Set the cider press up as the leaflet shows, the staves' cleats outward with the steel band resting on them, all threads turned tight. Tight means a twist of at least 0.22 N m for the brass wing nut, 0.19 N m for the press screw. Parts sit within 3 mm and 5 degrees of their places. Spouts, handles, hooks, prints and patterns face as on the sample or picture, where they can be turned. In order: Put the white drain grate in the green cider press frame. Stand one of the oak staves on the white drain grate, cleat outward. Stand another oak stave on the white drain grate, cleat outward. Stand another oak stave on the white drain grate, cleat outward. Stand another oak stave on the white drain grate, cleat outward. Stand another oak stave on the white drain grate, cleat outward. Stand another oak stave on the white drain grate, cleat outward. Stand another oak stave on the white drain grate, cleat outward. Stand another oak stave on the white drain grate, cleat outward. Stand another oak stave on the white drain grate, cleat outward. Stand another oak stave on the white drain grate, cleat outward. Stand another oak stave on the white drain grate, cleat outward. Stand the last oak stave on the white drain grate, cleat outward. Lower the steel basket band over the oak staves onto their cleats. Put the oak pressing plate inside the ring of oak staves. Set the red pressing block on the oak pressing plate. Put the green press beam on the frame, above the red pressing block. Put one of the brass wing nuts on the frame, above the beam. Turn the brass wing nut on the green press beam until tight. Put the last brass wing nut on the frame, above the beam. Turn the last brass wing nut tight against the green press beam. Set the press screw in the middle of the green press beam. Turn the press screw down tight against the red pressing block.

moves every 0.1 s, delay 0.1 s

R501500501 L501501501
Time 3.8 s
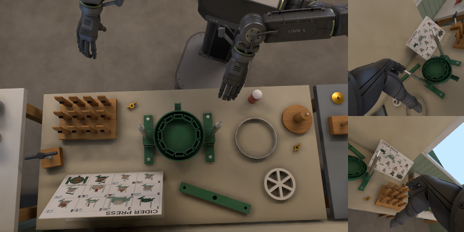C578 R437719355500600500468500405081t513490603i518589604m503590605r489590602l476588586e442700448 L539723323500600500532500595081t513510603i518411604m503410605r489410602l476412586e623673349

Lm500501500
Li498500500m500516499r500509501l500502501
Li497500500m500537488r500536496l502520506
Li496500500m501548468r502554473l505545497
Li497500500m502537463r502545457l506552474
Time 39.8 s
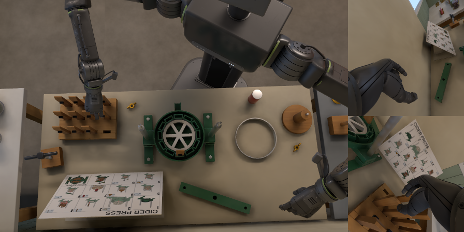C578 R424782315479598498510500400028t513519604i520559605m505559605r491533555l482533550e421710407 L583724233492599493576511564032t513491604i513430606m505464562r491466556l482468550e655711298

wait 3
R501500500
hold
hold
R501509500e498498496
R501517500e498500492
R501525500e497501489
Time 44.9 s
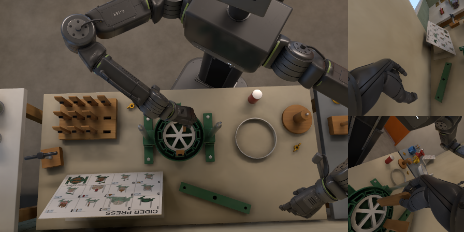C578 R513758296501598479599502511007t514533603i519553604m503551603r491533555l482533550e433696344 L583725232492599494576510564032t513491604i513430606m505464562r491466556l482468550e655711298

R537526488e525509465
R520527494e514511480
R508520498499500499500e506508491
R503512500
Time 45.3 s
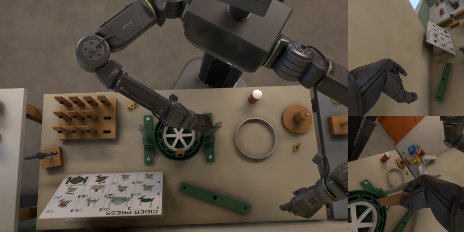C578 R522766293501598479599501511007t514533603i519553604m503551603r491533555l482533550e440699335 L583725232492599494576511564032t513491604i513430606m505464562r491466556l482468550e655711298

hold
hold
hold
hold
hold
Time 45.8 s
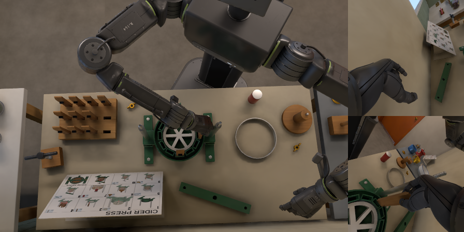C578 R522767293502598478599501511007t514533603i519553604m503551603r491533555l482533550e440699334 L583725232492599494576511564032t513491604i513430606m505464562r491466556l482468550e655711298

hold
R499501502
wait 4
R500500502500499501500
R500501503501499502500
R500502503501499503500
R500504502
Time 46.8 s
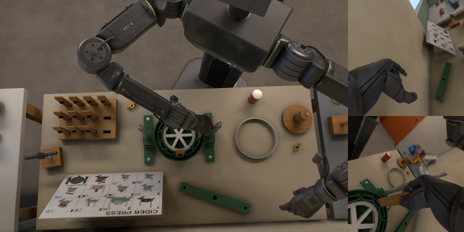C578 R522767294500598479599502512007t514533603i519553604m503551603r491533555l482533550e441699334 L583725232492599494576511564032t513491604i513430606m505464562r491466556l482468550e655711298

R499505501
R499507501
R499508502
R500508502
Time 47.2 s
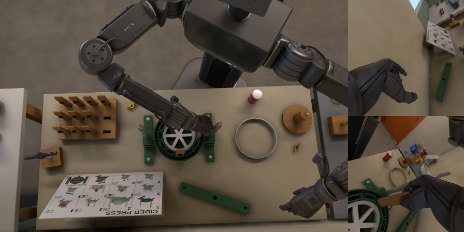C578 R522769294499598479599503512007t514533603i519553604m503551603r491533555l482533550e441699334 L583725232492599494576511564032t513491604i513430606m505464562r491466556l482468550e655711298

R500508502
R500508501
R500508501
R500508501
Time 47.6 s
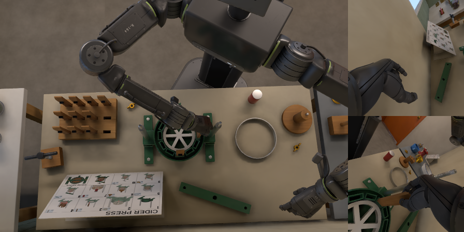C578 R522772294499598479599504512007t514533603i519553604m503551603r491533555l482533550e441701333 L583725232492599494576511564032t513491604i513430606m505464562r491466556l482468550e655711298

R500508501
R500508502
R500508502
R500508501
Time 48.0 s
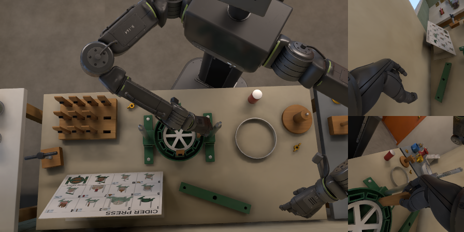C578 R522774294499598479599503512007t514533603i519553604m503551603r491533555l482533550e442702333 L583725232492599494576511564032t513491604i513430606m505464562r491466556l482468550e655711298

R500508501
R500508501
R500507501
hold
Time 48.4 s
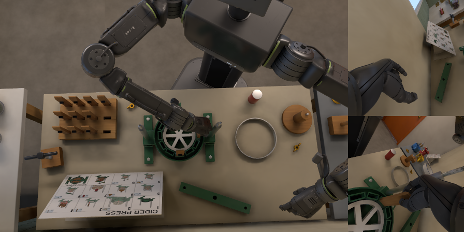C578 R522777294499598479599504512007t514533603i519553604m503551603r491533555l482533550e442704332 L583725232492599494576511564032t513491604i513430606m505464562r491466556l482468550e655711298

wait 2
Rt500505498i500498499m500498499
R499500501t501500500i500500501m500500501e499496501
R499489501t500499500i500501500m500501500e499490502
R499475501t500498500i500502500m500502500e497484505
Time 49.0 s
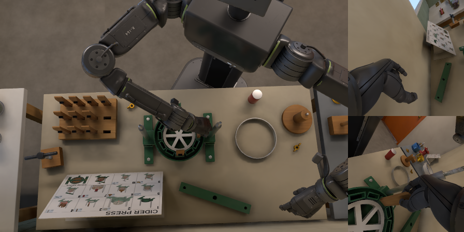C578 R522776294499598479599503512009t514531603i519554605m503552603r491533555l482533550e442703332 L583725232492599494576510564032t513491604i513430606m505464562r491466556l482468550e655711298

R498461502t500498500m500502500e494479509
R494452503500501500500t500497500i500503500m500503500e490474515
R480449507500506499500t499491501i500505501m501505501e483470527
R464449511500513499500t499491501i501504501
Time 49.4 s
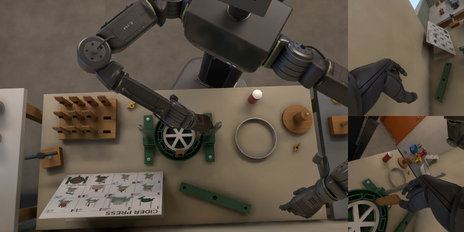C578 R520762294499598479599503511016t514528604i519557605m503556603r491533555l482533550e439695337 L583725232492599494576511564032t513491604i513430606m505464562r491466556l482468550e655711298

R444456517500521499500t499492501m502503502
R430464521500527499500
R420474524500530500500m501501501e465490587
R415482525501531500500e471498591
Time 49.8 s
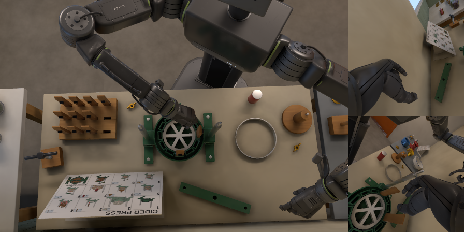C578 R500749299495598479599502484027t513520605i520559605m505559605r491533555l482533550e427688359 L583725233492599494576511564032t513491604i513430606m505464562r491466556l482468550e655711298

R413489524501531500500t500499500e479507589
R412494523500532500500e486515587
R411498520500532500500e493520578
R410502517500532500500e499521567
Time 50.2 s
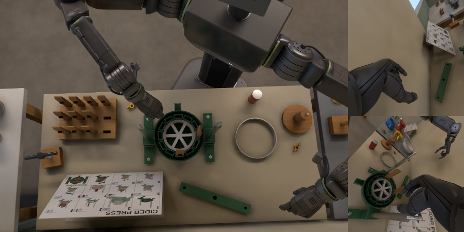C578 R471746306489598482587501451027t513520605i520559605m505559605r491533555l482533550e420692387 L583724233492599494576511564032t513491604i513430606m505464562r491466556l482468550e655711298

R410508512500532500500
R410513506500532500500
R411522498500533500500
R414530491500533501500
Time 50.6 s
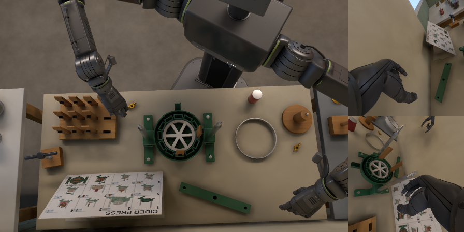C578 R443749307485598487565500424028t513519605i520559605m505559605r491533555l482533550e421699402 L583724233492599494576511564032t513491604i513430606m505464562r491466556l482468550e655711298

R418540484500533501500
R425549481500533502500
R437560481500533501500
R451566485500532502500
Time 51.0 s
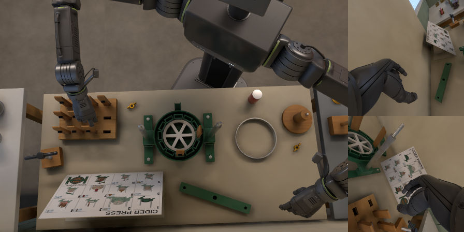C578 R418763301481598494533501406028t513519605i520559605m505559605r491533555l482533550e420701397 L583724233492599493576511564032t513491604i513430606m505464562r491466556l482468550e655711298

R470563490499525502500e496518475
R485553495499516502500e497520482
R494536499499508501500
R498520501
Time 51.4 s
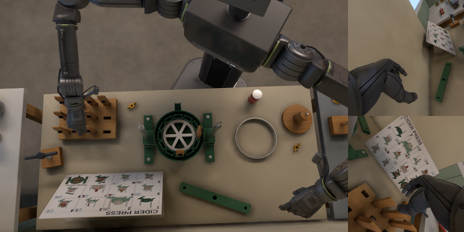C578 R410780299479598498511501401028t513519605i520559605m505559605r491533555l482533550e419707390 L583724233492599493576511564032t513491604i513430606m505464562r491466556l482468550e655711298

hold
hold
hold
hold
R500509500
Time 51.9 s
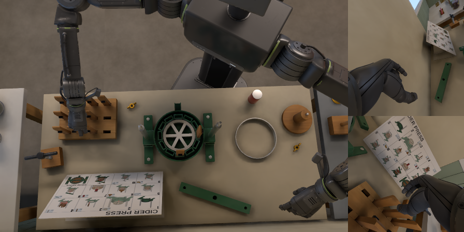C578 R410782299479598498510500401028t513519605i520559605m505559605r491533555l482533550e419708390 L583724233492599494576511564032t513491604i513430606m505464562r491466556l482468550e655711298

R500517500
R500525500
R500528501
R500527501
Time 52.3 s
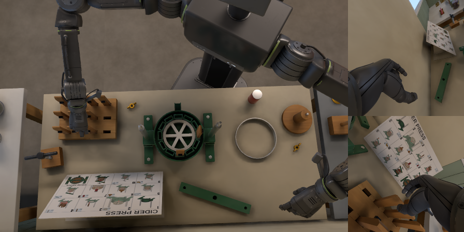C578 R410787298479598498510500401028t513519605i520559605m505559605r491533555l482533550e419710387 L583724233492599494576511564032t513491604i513430606m505464562r491466556l482468550e655711298

R500524501
R501517501
R500510501500501500500
hold
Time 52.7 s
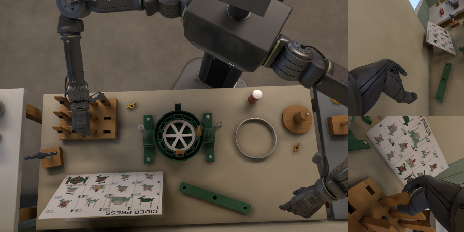C578 R410794298479598498510500401028t513519605i520559605m505559605r491533555l482533550e419712385 L583724233492599494576510564032t513491604i513430606m505464562r491466556l482468550e655711298

R501501501
hold
hold
hold
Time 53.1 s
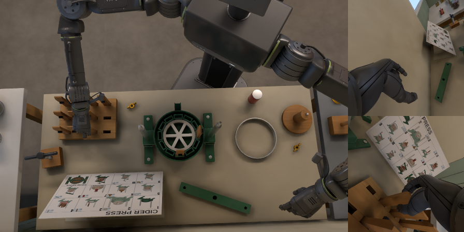C578 R410794299479598498510500400028t513519605i520559605m505559605r491533555l482533550e419713385 L583724233492599494576510564032t513491604i513430606m505464562r491466556l482468550e655711298

hold
Rt500505500i498498500m499498500
Rt500507500i499495499m499495499
Rt501510498m499495498
Rt501510498i500495499m499495498
Rt501510498i500495499m500495498
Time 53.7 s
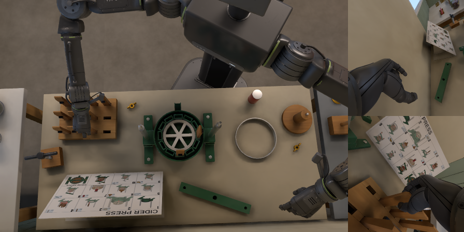C578 R410794299479598498510500400015t513527604i519555605m504554604r491533555l482533550e419713385 L583724233492599494576510564032t513491604i513430606m505464562r491466556l482468550e655711298

Rt501508498i500495499m500496498
Rt501509498i500495499m500496498
Rt501510497m500496498
hold
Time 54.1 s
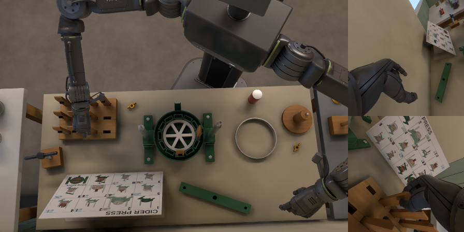C578 R410794299479598498510500400008t514532603i519552604m503552602r491533555l482533550e419713385 L583724233492599494576510564032t513491604i513430606m505464562r491466556l482468550e655711298

Ri499495498
hold
hold
R500487501
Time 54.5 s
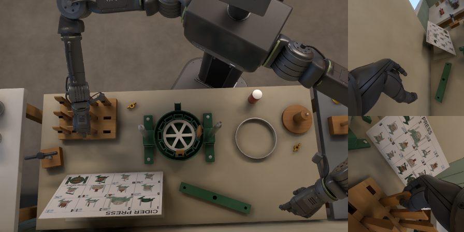C578 R410794299479598498510500400007t514533603i518553604m503552602r491533555l482533550e419713385 L583724233492599494576510564032t513491604i513430606m505464562r491466556l482468550e655711298

R500474500
R503461499500498500500e499483512
R507454497500495500500e500480511 Le500499499
R521448490500490500500e500480506
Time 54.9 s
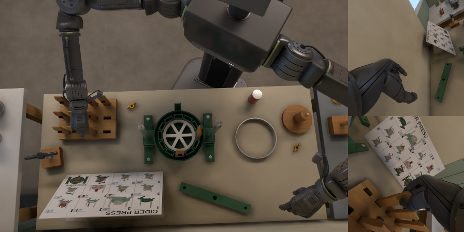C578 R411784298479598498512500401007t514533603i518553604m503552602r491533555l482533550e419708388 L583724233492599494576510564032t513491604i513430606m505464562r491466556l482468550e655711298

R536444483500486500500e501479499 Le498501499
R550442476500482500500e501477489
R559443471500481500500
R566445470500481500500
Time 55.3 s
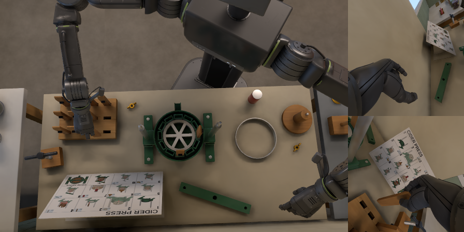C578 R424766291479598494528500404007t514533603i518553604m503552602r491533555l482533550e419701386 L583724233492599493576510564032t513491604i513430606m505464562r491466556l482468550e654711298

R570448471500481500500
R574451475500481500500
R578455479500480500500e508476465
R582460485500481499500e511474464
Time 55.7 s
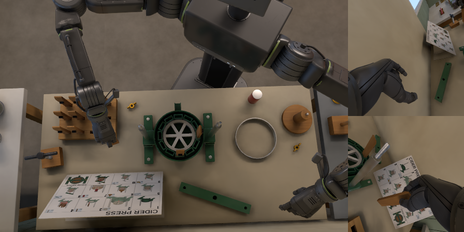C578 R448749282481598490548501412007t514533603i518553604m503552602r491533555l482533550e421694376 L583724233492599494576510564032t513491604i513430606m505464562r491466556l482468550e654711297

R585464490500481499500e513473464
R587470496500481499500e516474463
R588473500500481499500
R589479504500481500500
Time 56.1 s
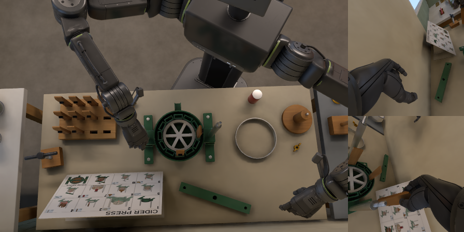C578 R475738280483598486566501425007t514533603i518553604m503552602r491533555l482533550e426686364 L583725233492599494576510564032t513491604i513430606m505464562r491466556l482468550e654711298

R590485506500481499500
R588498508500481499500e528485454
R584513508500481499500e530492452
R571534508500482499500e528504453
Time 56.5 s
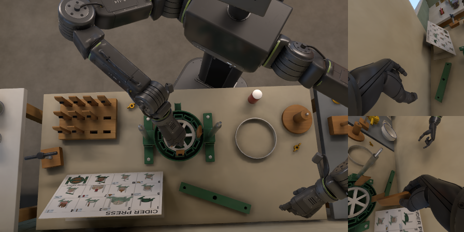C578 R504736282486598483580501440007t514533603i518553604m503552602r491533555l482533550e435680349 L583724233492599494576510564032t513491604i513430606m505464562r491466556l482468550e654711298

R557552506500482499500e523519456
R538566505499484499500e516533463
R522573504499486499500e510543471
R511566503e504540481
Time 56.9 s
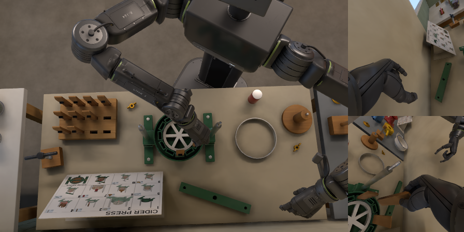C578 R519754283489598481590501456007t514533603i518553604m503552602r491533555l482533550e441688336 L583725232492599494576510564032t513491604i513430606m505464562r491466556l482468550e654711298

R504554503500495499500
R502534502
hold
hold
